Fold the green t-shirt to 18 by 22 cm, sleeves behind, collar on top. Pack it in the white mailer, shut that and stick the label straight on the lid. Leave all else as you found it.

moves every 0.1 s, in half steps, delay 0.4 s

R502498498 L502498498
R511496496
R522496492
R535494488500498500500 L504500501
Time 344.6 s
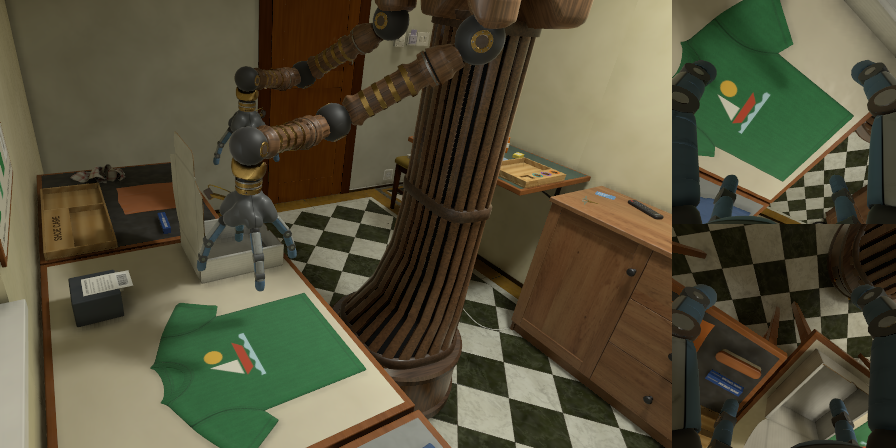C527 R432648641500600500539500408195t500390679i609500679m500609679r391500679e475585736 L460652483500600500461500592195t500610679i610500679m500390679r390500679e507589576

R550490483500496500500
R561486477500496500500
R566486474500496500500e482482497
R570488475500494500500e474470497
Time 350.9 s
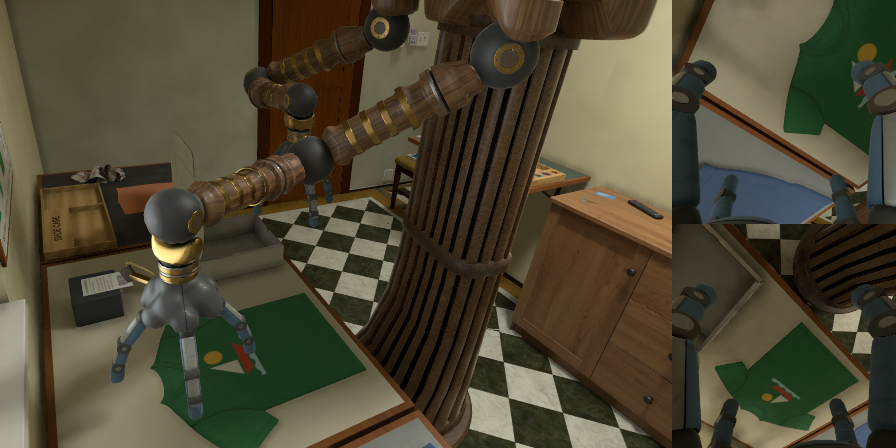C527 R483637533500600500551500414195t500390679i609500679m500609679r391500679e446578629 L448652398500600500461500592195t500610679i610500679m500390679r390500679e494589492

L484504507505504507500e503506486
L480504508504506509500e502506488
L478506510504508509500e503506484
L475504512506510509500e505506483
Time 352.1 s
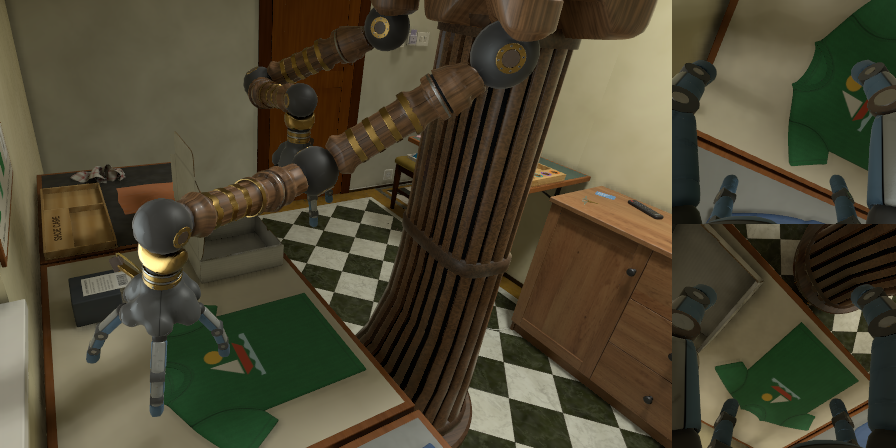C527 R483637533500600500551500414195t500390679i609500679m500609679r391500679e446578629 L433655406485598513478484596195t500610679i610500679m500390679r390500679e498594485

L475504526513518519500e513514472
L479502526513522519500e516514470
L484500521510524520500e517516465
L489498514508528522500e520518461
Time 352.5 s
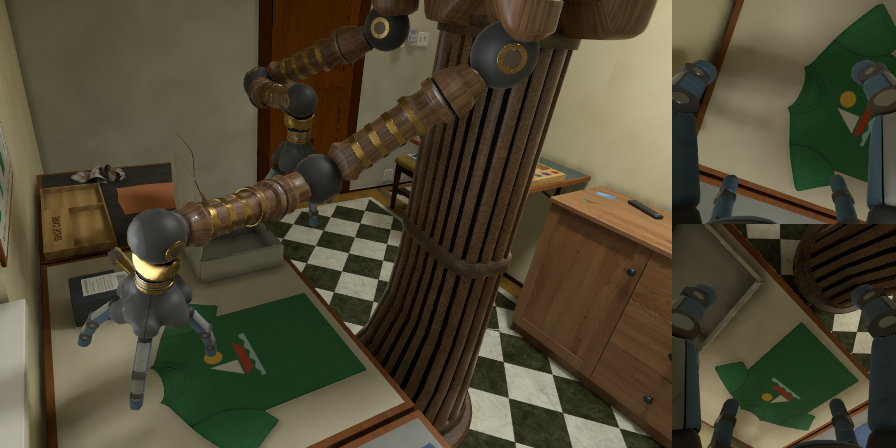C527 R483637533500600500551500414195t500390679i609500679m500609679r391500679e446578629 L425657412477595523492474596195t500610679i610500679m500390679r390500679e501598481

L493494505505532525500e522518457
L500490492499536528500e525518452
L506486481494538529500e530518451
L513484474490540531500e530516449
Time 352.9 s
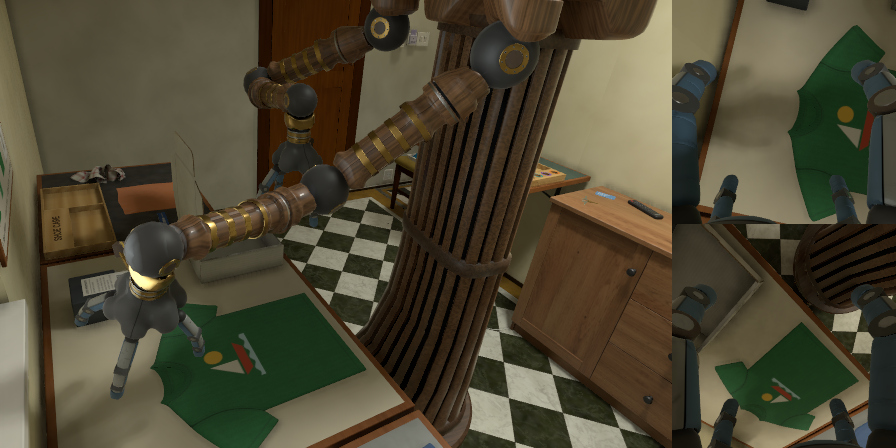C527 R483637533500600500551500414195t500390679i609500679m500609679r391500679e446578629 L420657418470589535513467594195t500610679i610500679m500390679r390500679e505602475

L516484470486542532500e532516451
L517486473482542531500e533516453
L521490477482542529500e535516458
L524494482484542530500e536514458
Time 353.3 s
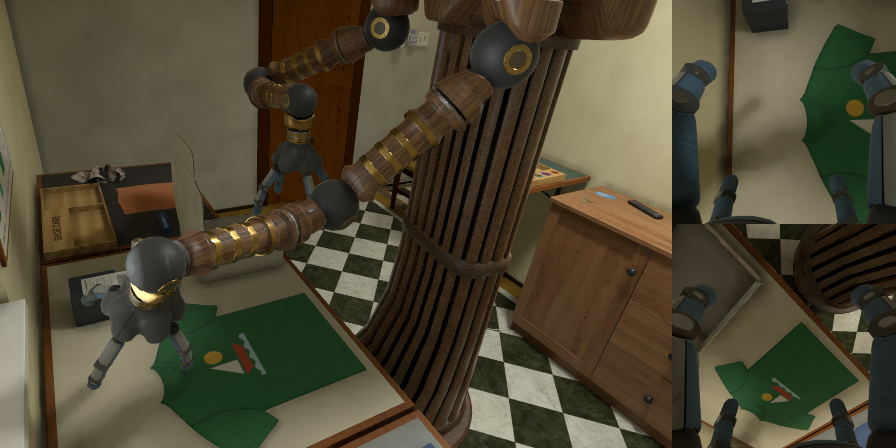C527 R483637533500600500551500414195t500390679i609500679m500609679r391500679e446578629 L419655416464583543545475586195t500610679i610500679m500390679r390500679e512606465

L525496488484544530500e538516460
L525496497484546530500e537514464
L523496506484546530500e537514468
L516492513485544528500e532510469
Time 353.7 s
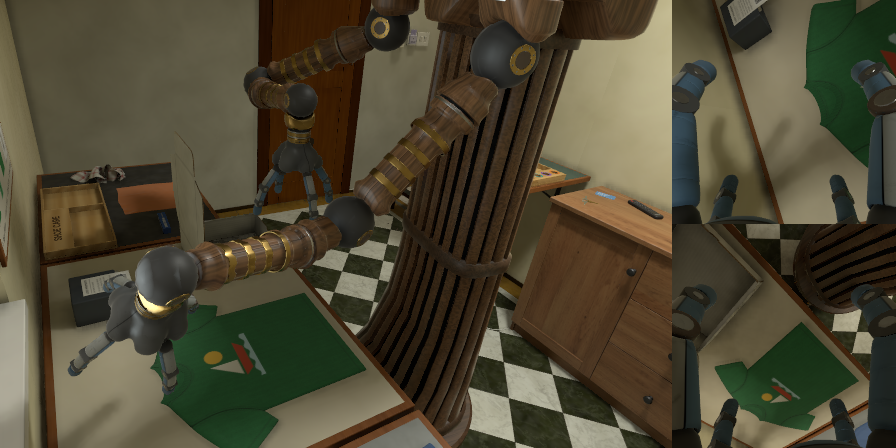C527 R483637533500600500551500414195t500390679i609500679m500609679r391500679e446578629 L423652411460580544574500568195t500610679i610500679m500390679r390500679e521611457

L506488522487542526500e524504472
L493478527487538524500e513496472
L480470533486534520500e505490474
L467462536485530515500e493484472
